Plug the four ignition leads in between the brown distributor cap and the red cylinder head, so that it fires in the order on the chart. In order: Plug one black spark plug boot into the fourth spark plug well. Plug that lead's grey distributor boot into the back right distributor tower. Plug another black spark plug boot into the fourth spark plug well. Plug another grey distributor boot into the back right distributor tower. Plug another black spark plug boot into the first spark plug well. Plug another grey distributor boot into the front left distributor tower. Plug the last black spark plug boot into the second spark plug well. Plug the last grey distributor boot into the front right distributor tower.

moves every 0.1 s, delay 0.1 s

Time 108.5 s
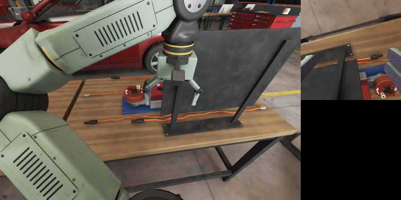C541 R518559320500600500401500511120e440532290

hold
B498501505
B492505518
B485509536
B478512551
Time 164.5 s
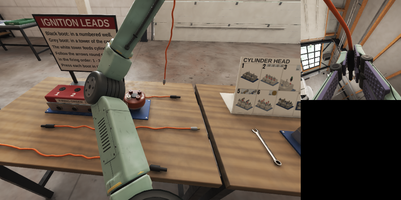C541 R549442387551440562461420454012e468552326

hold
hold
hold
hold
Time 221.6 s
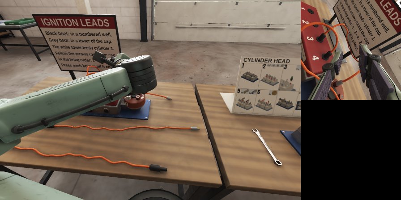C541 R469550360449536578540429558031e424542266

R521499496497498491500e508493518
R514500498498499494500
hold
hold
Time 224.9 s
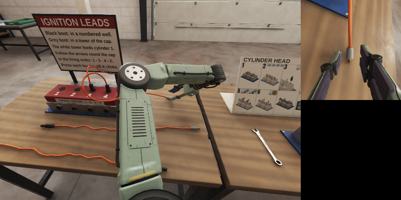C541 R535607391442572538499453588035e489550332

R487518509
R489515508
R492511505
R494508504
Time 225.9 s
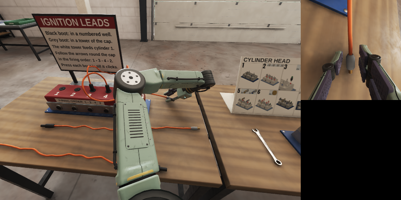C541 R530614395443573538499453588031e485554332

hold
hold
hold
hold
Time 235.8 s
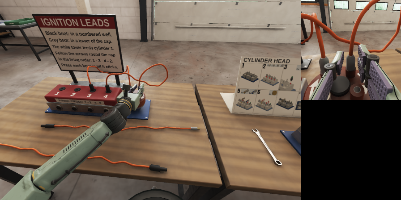C541 R487588381528508596596499472031e417597250

hold
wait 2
R499500498
R497501490501501500500
R495500481501502500500
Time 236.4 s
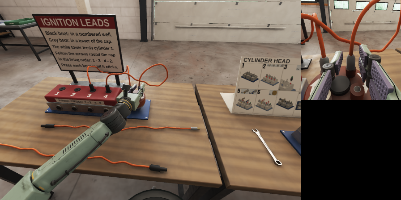C541 R487588379529508595596499471031e417597248

R492496476502503497500
R490490476504506494500
R489484482506508490500
R488479489507509487500
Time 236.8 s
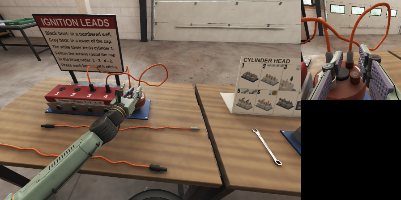C541 R483584370536500593593493464031e417596234

R487476494508510486500
R487476496507510486500
R486476497507511486500
R486478497506511486500
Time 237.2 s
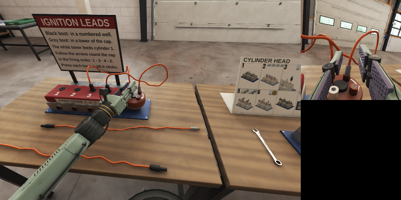C541 R477574367548482586583479449031e418595230

R485479497506512486500
R485480497505513487500e497490507
R485481497505513488500e496487508
R485482497504514488500e497491512
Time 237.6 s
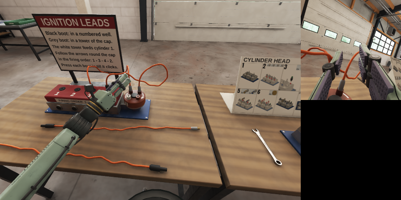C541 R471565366558466574567469433031e417591232

R484484497503515488500e497492514
R484486496503515489500e497492515
R484488495502516491500e497491516
R484490494502517492500e497489517
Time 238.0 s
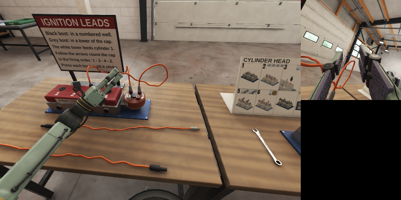C541 R464559364567453558545462419031e415587238

R484493493501518494500e498490520
R485495493500518496500e499492520
R487498492499518498500e499491520
R488502491498518500500e499489522
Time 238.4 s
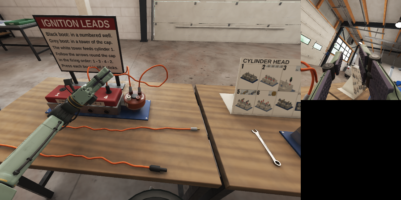C541 R457557361577449539519460410031e415583247

R490504491498518502500e500488522
R492505490498518505500e500488522
R495507490497515506500
R497509492497512506500
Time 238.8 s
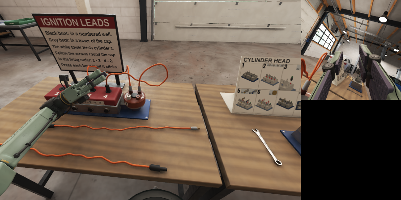C541 R453558356587455520498457410031e415577255

R498507494498509506500
R500506496499506505500
R500503498500503503500
R500501499
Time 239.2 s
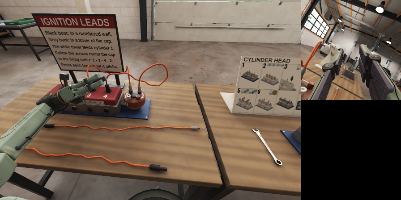C541 R453561354591461512493455411031e415575258

hold
hold
B498502500
B493507501
B484516501
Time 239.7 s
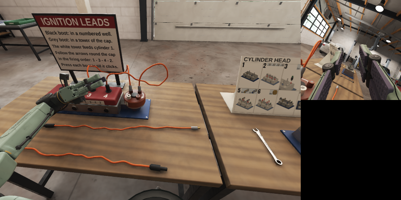C541 R453561354591462512493455411031e415575258

B475525502
B468532503
B465535503
B464536503
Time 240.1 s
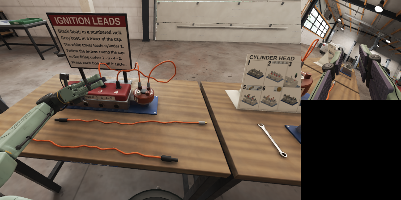C541 R453561354591461512493455411031e415575258

B464536503
B468532503
B474526502
B484516501
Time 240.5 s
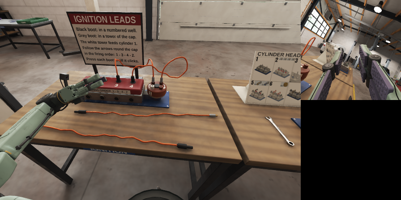C540 R453561354591461512493455411031e416575259

B492508500
hold
hold
hold
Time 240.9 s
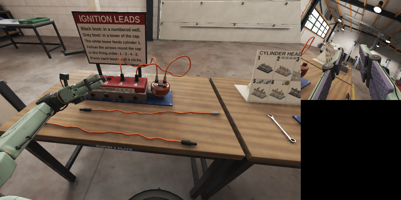C541 R453561354591461512493455411031e415575259

hold
hold
R496504502
R493509503501501501500
R494512498503503505500
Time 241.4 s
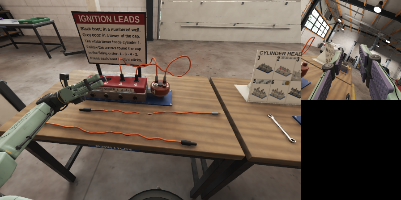C541 R452562355591462512493455411031e415576260

R497512490505505510500
R500511484506506514500
R501512482507506516500e501484500
R501513482508506516500e501482500
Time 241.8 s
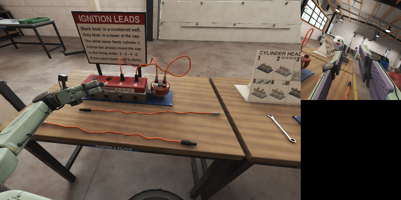C541 R451567350597476503493460408031e416572261

R500513484508506516500
R500513486508506517500
R499513488508505517500
R498512490508504517500
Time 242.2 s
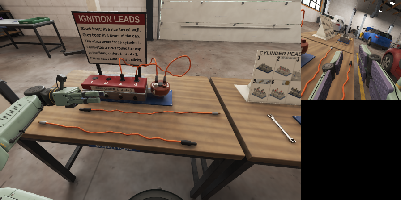C541 R451573343600500493494470405031e416566261

R497512492508504517500
R495513494508504518500e503481500
R494513497507504517500e504481501
R492512500507504517500
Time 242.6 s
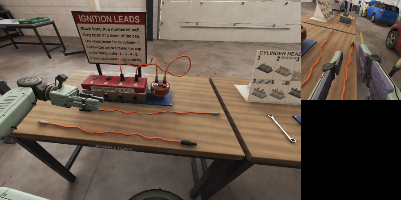C541 R449578340596526489495480402031e417559260

R490513502508504518500
R488512504507504517500
R486511507507504517500
R484512510506504518500e506485510
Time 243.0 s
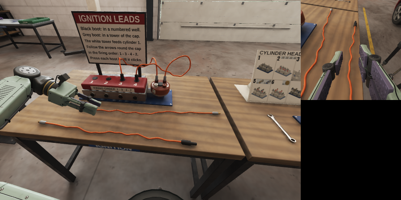C541 R444583341585550488493489401031e419554263

R482511512506504518500e507484511
R480511515506503518500e507485512
R479510518506503518500
R477510521505502519500
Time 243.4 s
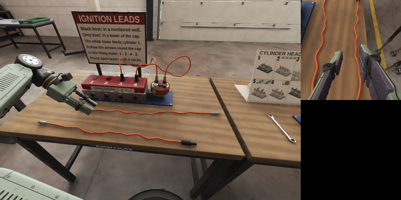C541 R436588347569572489489496401031e422549268

R477511523505501519500
R477511526505500519500
R477510528505500519500
R477510528504499519500
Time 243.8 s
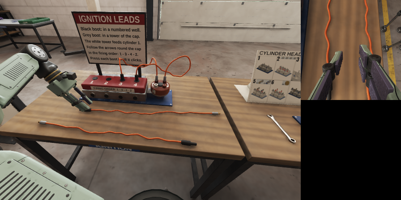C541 R426593357546588494488500401031e426545276

R478512528504497519500
R481512527504496519500
R485513523503496519500e505499510
R490515516501497517500e501505505
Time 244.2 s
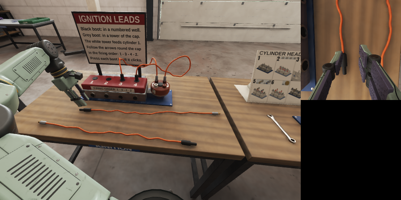C541 R417598369521598500491502400031e429544283

R494518508500497513500e497508501
R498517503500497510500e496506497
R500514500500498507500e497505496
R501508499500499504500e498503497
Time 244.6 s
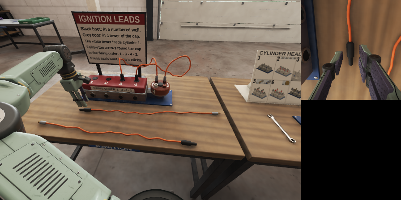C541 R415604372502600500495500400031e428546283

hold
R500500500
hold
hold
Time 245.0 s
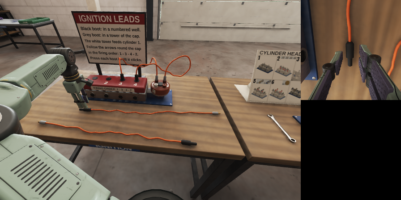C541 R415605372500600500495500400031e428546282

hold
hold
R500500501
hold
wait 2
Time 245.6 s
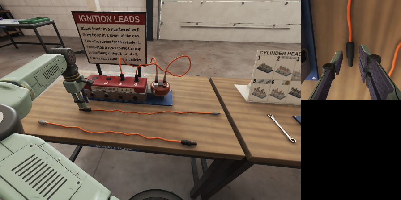C541 R415606372500600500495500400031e428546283

R501509500
R501519500
R501523500
R500521499
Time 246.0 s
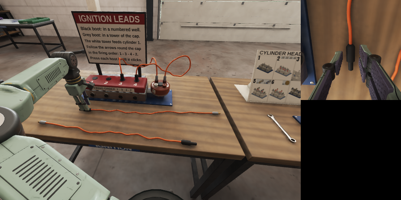C541 R416612372500600500495500400031e427549282

R500515500
R501510500
hold
R500502500
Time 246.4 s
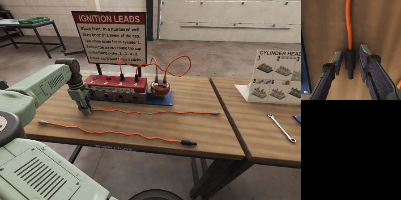C541 R416617372500600500495500400031e426551282

hold
R500500500
R500499500500500500469
hold
R500500500
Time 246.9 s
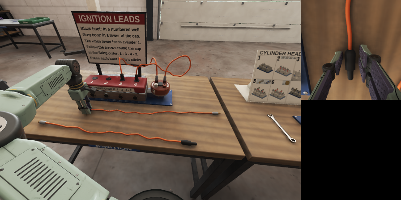C541 R416617372500600500495500400027e426551282

hold
hold
hold
hold
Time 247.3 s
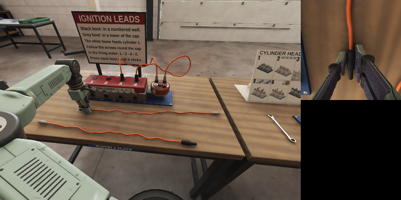C541 R416617372500600500495500400014e426551282

hold
R500498500
R500489500500499500500
R500478500501498499500
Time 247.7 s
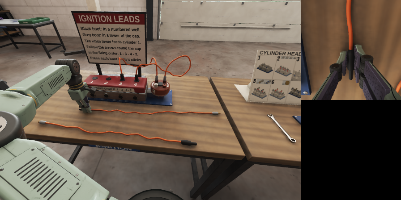C541 R416616372500600500496500400012e426550282

R502475501503494495500
R504477502504490491500
R505480503505487489500
R505482503506486488500
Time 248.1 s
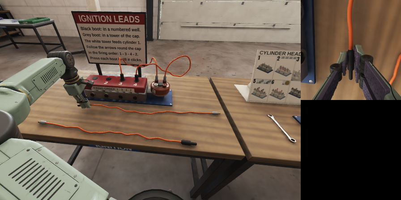C541 R417606373509599505507505400012e426549280

R506484503507486487500
R506484504506486487500
R506484506506487488500
R506484507506487488500
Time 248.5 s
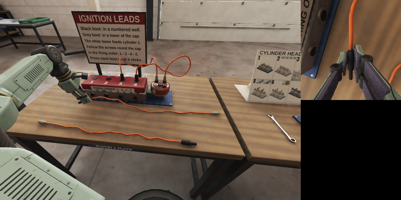C541 R419599374524595518529510405012e423550275

R505486507506486488500
R505485507505485487500
R504485508505486487500
R504485509505486488500
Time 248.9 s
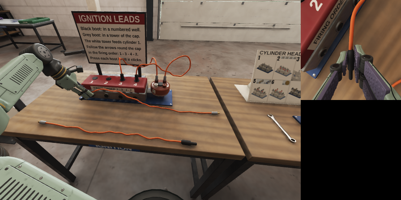C541 R422592377536588531550510414012e422552271

R504486510506486488500
R504486511506486488500
R504486512505486487500e497502490
R503485512505485487500
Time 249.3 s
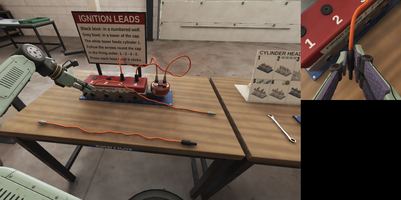C541 R423586382542578546568506427012e420553267

R503486512505485488500
R503486513505485488500
R502487514505486488500
R502488514504486488500
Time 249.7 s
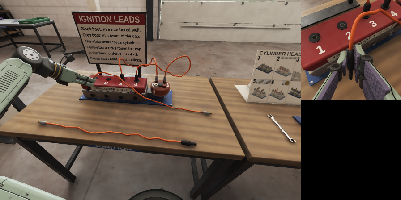C541 R425580387544567560583497444012e419555264

R501488515505485488500
R501488515505485488500
R500489516505485488500
R500490517505485488500
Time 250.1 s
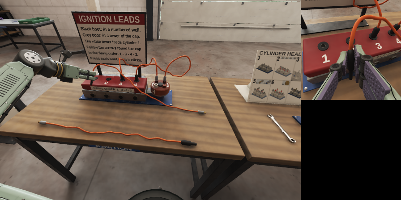C541 R425575394540555574591484462012e418556261

R499492517505485489500
R499492517506485489500
R498493517506485489500
R497495517506485490500
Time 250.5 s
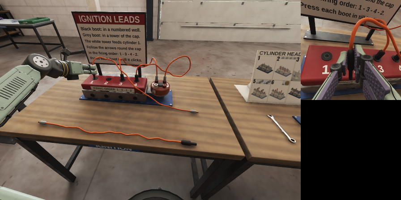C541 R425572402531542585594471481012e418554260

R497496517508485490500
R497497517509485491500
R496499517510486492500
R496499517511486493500
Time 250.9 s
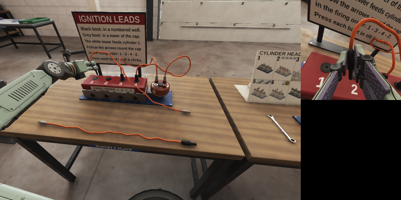C541 R423570409516529594591459497012e420550261

R495501515513486496500
R495500511514486499500e509483512
R494500507514487502500e506492512
R493500505514488506500e501504511
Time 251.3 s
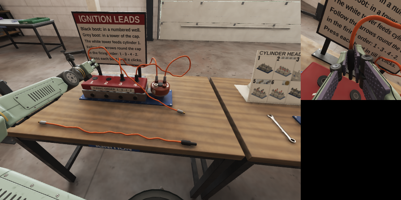C541 R421570415498509600588454506012e423544266

R494499502513490510500e496516508
R494499499512492512500e495518505
R493498495511495514500
R494498494509499516500
